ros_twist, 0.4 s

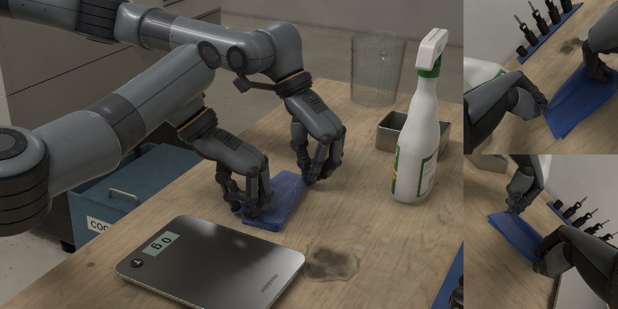R 536 -245 20, 4 -3 -100, 83 -56 5, 12, tips 17 32 124, 25 61 124, 6 61 124, -13 40 67. L 667 -189 30, -3 2 -100, -57 82 3, 0, tips 16 -38 124, 24 -54 126, 6 -55 125, -13 -48 121. Camera 323 -1056 536, 21 87 -45, 97 -24 -1

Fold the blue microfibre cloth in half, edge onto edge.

right_twist: {linear: {x: 0.002, y: -0.002, z: 0.001}, angular: {x: 0.00, y: 0.01, z: 0.00}}
right_gripper: {position: 0.000}
right_thumb: {thumb_x: 0.000, thumb_y: 0.013, thumb_z: -0.005}
right_index: {index_x: -0.001, index_y: -0.004, index_z: -0.003}
right_middle: {middle_x: 0.000, middle_y: -0.002, middle_z: -0.003}
right_ring: {ring_x: 0.000, ring_y: 0.000, ring_z: -0.007}
left_twist: {linear: {x: 0.000, y: 0.000, z: 0.000}, angular: {x: 0.00, y: 0.00, z: 0.00}}
left_gripper: {position: 0.000}
left_thumb: {thumb_x: 0.000, thumb_y: 0.000, thumb_z: 0.000}
left_index: {index_x: 0.000, index_y: 0.000, index_z: 0.000}
left_middle: {middle_x: 0.000, middle_y: 0.000, middle_z: 0.000}
left_ring: {ring_x: 0.000, ring_y: 0.000, ring_z: 0.000}
